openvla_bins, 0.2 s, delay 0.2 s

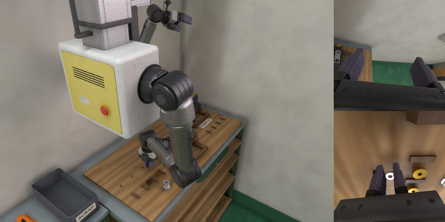R -93 283 1339, 1 86 51, 89 22 -40, 18. L 88 -460 1332, 84 13 53, 54 -8 -84, 94. Base. Camera 972, -1 -86 -51

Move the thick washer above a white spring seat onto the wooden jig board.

128 133 131 128 137 133 26 128 128 128 128 128 128 255 128 128 128
